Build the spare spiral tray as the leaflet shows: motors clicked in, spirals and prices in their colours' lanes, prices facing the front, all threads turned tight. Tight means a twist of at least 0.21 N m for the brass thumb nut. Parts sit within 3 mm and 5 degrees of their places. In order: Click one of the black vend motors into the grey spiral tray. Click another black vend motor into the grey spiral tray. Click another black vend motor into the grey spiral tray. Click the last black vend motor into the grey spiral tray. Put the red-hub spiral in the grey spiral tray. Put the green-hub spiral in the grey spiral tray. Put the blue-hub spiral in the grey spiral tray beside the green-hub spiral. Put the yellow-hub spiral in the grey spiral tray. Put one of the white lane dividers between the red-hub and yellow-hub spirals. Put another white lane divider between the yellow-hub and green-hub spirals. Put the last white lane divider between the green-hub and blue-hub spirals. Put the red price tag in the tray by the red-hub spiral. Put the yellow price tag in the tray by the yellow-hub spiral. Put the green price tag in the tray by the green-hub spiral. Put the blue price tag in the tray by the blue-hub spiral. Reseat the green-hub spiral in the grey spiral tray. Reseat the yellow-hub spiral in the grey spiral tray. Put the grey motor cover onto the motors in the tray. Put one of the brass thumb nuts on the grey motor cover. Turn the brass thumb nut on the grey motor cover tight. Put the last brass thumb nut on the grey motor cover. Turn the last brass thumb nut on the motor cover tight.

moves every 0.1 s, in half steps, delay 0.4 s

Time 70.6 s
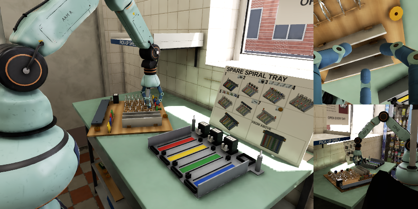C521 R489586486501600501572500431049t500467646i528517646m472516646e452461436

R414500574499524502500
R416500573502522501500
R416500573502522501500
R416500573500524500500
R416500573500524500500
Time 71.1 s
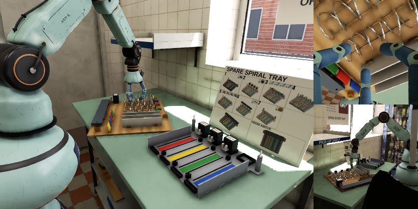C521 R466586506500600500554500416049t500467646i528517646m472516646e440464447

R415500575502524501500
R419500572501522503500
R425500568499520502500
R440500569500520500500
R469502574502518501500
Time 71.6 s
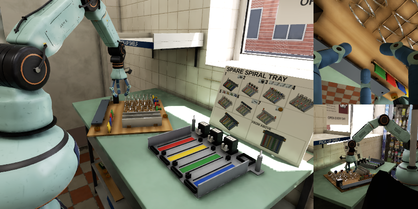C521 R445586523501600500537499407049t500467646i528517646m472516646e428471457

R499504572502514501500
R526510557
R539514539
R532520522
R517522510
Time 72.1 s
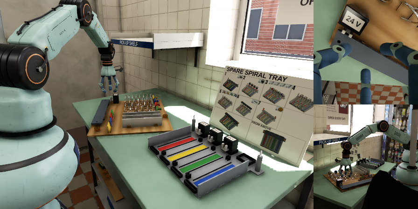C521 R425586543501600499517499402050t500467646i528517646m472516646e419485467

R505514504
hold
R500500500
hold
hold
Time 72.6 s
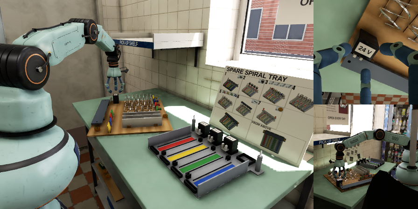C521 R432590554500600500513500401050t500467646i528517646m472516646e422501472

R500506500
R498510499
R498512499
R498512499
R498512499
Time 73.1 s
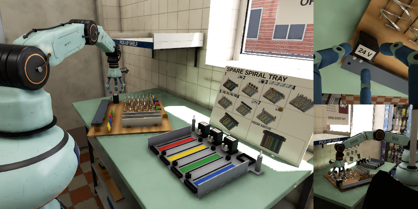C521 R432591555500600500513500401050t500467646i528517646m472516646e422501472

R498510499
R500510500
R500512500
R500512500
R500512500
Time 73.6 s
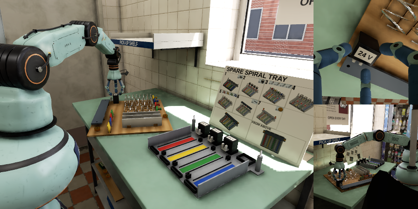C521 R431594554500600500513500401050t500467646i528517646m472516646e422503473

R500512500
R500508500
hold
hold
Rt500508500i493496500m507496500
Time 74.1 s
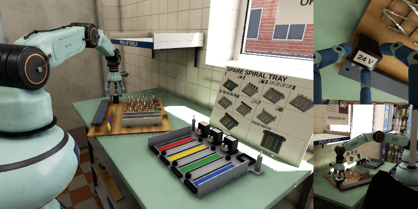C521 R431597554500600500513500401050t500467646i528517646m472516646e422505473

Rt500511500i490494500m510494500
Rt500512500i490494500m510494500
Rt500503499i496497498m505498498
Rt500512493i483490490m518490490
Rt500522487i472484480m529484480
R500496500t500525486i469483479m531482479
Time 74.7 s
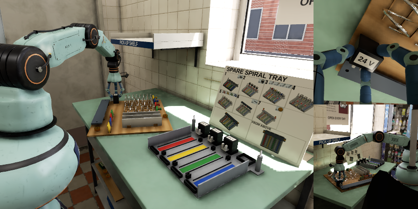C521 R431598554500600500513500401038t500473647i523514647m476513647e422505473

R500482500t500523488m530484480
R496466498i470485481
R485452490
R473442478
R469440463
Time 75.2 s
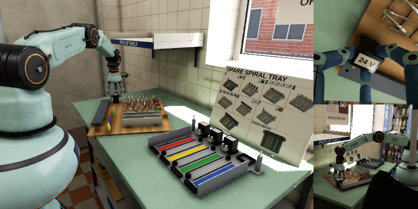C521 R431597554500600500513500401033t500475645i522512645m478512645e422505473

R479446448
R509458435499496502500
R540472426497494501500
R561488427498494499500
R572496428
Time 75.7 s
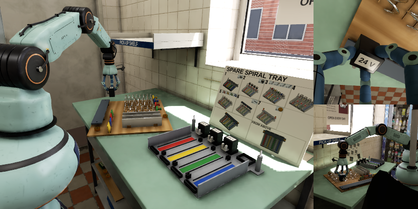C521 R426584548500600500513500401033t500476645i521512645m478512645e419490469

R577498428500494500500
R579498427
R580498425498494499500
R580498425498494499500
R580498425498494499500
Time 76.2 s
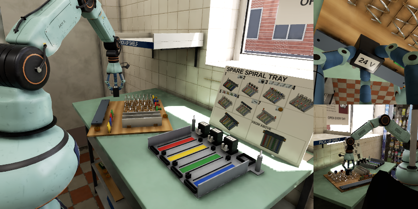C521 R440579529500600500517500402033t500476645i521512645m478512645e425470458

R580498425498494499500
R580500425500494500500
R580500425500494500500
R580498425498494499500
R580498425498494499500
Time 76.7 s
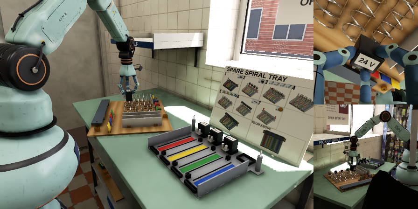C521 R461579509500600500523500403033t500476645i521512645m478512645e436462447

R582498426498494499500
R580498425498494499500
R579500427500494500500
R580500425500494500500
R580498425498494499500
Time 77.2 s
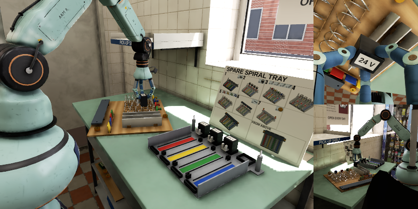C521 R483579489500600500529500404033t500476645i521512645m478512645e446458436

R579498427499494497500
R580498425499494497500
R580500425498494499500
R580498425500494500500t500521490i470486481m531485480
R580498425500494500500
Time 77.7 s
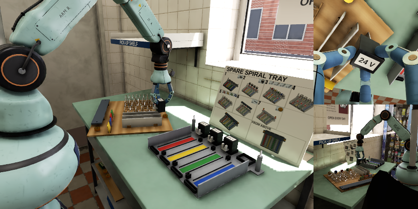C521 R505578469500600500534500406033t500476645i521512645m478512645e457457427

R580498425498494499500
R577500426498494499500
R580500425501494498500
R580498425501494498500
R580498425498494499500
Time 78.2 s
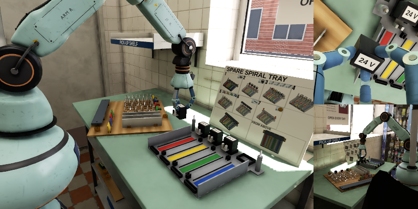C521 R525578451499600500539500408033t500476645i521512645m478512645e467461417

R580500425498494499500
R580500425
R580502425501494498500
R579506427501494498500
R577514428498494499500
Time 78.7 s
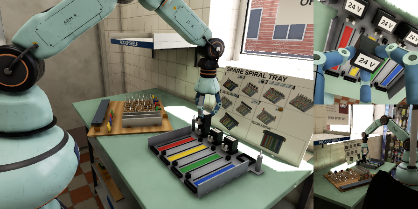C521 R547578431499600500544500410033t500476645i521512645m478512645e478468408

R571526434498494499500
R563538442
R547546458501496498500
R531546473
R515538487
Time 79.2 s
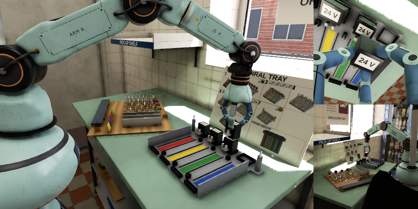C521 R569580411499600500549500413033t500476645i521512645m478512645e490484398

R504528495
R500514500
R500504500
hold
hold
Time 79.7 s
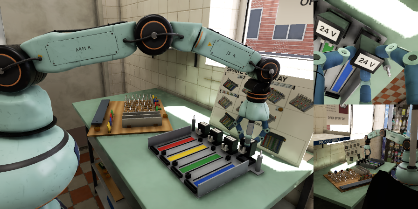C521 R580592401499600500551501414033t500476645i521512645m478512645e497504392

R500500500498500499500
R502504501
R502508501497500501500
R500510500497502501500i469487481m532485479
R500512500497502501500
R500510500
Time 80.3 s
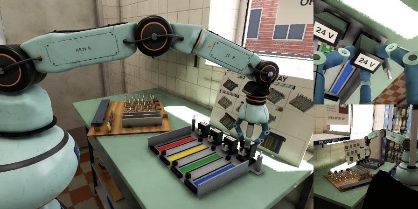C521 R580593401500600500551499414033t500476645i521512645m478512645e497504392

R500510500
R500510500
R500512500
R500512500
R500512500
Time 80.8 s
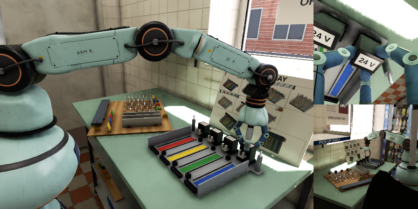C521 R580596401499600498551498414033t500476645i521513645m478512645e498508393

R500510500
R500510500
R500516500
R500520500
R500524500
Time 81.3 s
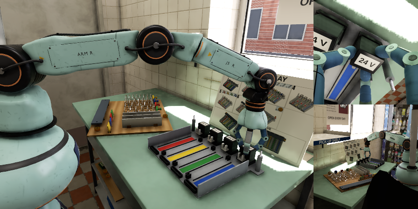C521 R580599401500600498551498414033t500476645i521513645m478512645e498510393

R500528500t500521489i471483481m530483481
R500532500
R498536499499500502500
R501538498
R502540496
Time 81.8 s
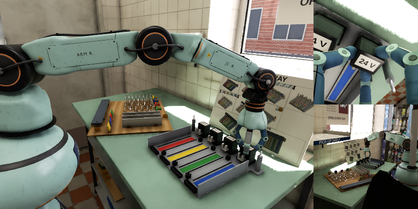C521 R580600401500600498551498414033t500476644i521513645m478512645e498510393

R502544496t500519492i472485484m530486483
R504504500
R504504497
hold
hold
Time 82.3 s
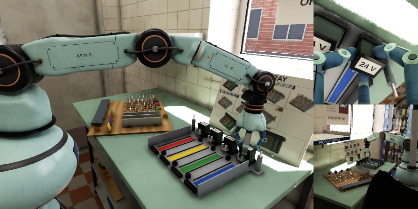C521 R580601402500600498551498414030t500478643i520509643m477508643e499512393

hold
hold
R500504496
R500500496
Rt500521490i472487483
hold
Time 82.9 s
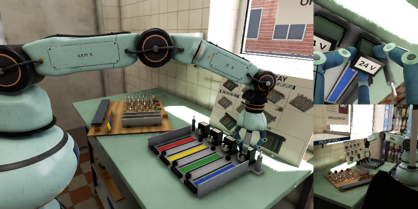C521 R580601402500600498551498414030t500477644i520509644m477508644e498512393

hold
R500500500500500500500
hold
hold
hold
R500500500
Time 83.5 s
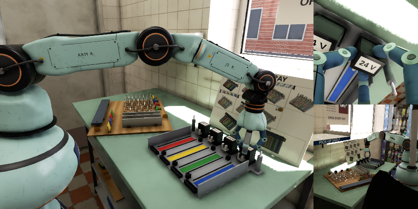C521 R580600402500600498551498414030t500477644i521509644m477508644e498511393

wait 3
Rt500514494i480490489m523490489
Rt500504499i494497498m507497498
Rt500499500i501500500m499500500
Rt500497500i502501500m497502500
Ri502501500
Rt500498500
Rt500499500i501501500
hold
R500500500
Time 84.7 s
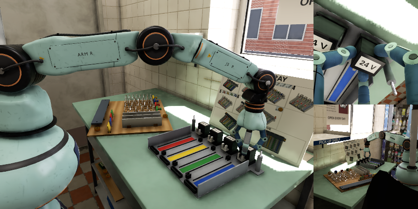C521 R580600402500600498551498414035t500475644i523510645m475509645e498510393

R501492498m498502501
R502484496
R502480496m499501500
R500484500t500501500
R500490500
Rm500499500
Rt500497501i502502501m500502501
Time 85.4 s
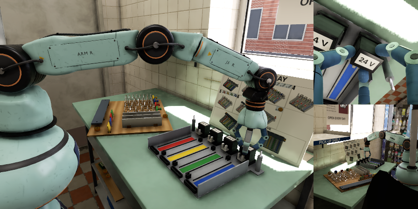C521 R580598401500600498551498414038t500474644i524511645m473511645e498509393

Rt500496501i503503501m500503501
R497498501t500490501i508506501m495506501
R496486505500498500500t500479502i518512501m484512501
R490472511500496500500t500469502i527517501m474517501
R474466525500490500500t500462501i533520501m468520501
R458470542502484501500t500467501i531519500m469519500
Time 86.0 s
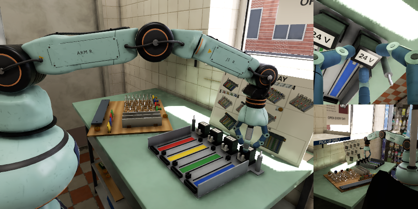C521 R580596401500600498551498414041t500472645i525512645m473512646e498508393

R447478555504478500500t500479500
R439488562504476500500t500488499
R431494571504474502500m497502499
R426496576505470503500
R423496578506468501500
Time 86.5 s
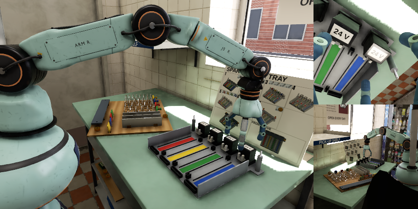C521 R575590407500600498557499418123t500430648i560535648m440534648e495496396

R422494580506468501500
R424494579504470500500
R424496579505470498500
R422496580507470499500
R422496580506470501500
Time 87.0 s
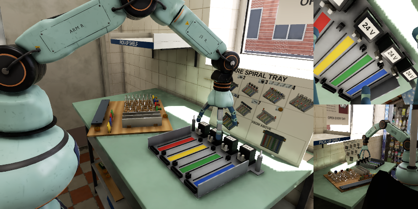C521 R558588424500600502574502433142t500418647i571541647m429541647e485478405

R423496578505468498500
R422496580505468498500
R422494580505470498500
R422496580507470499500
R422496580507468499500
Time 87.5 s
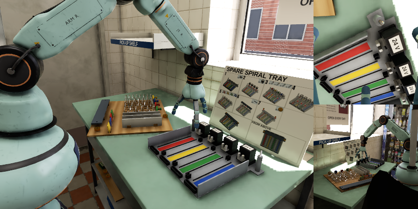C521 R534587447499600508592504460142t500418647i571541647m429541647e475468415

R424496581506468496500
R422496580506468496500
R423496578506470496500
R422494580506470496500
R422496580506470496500
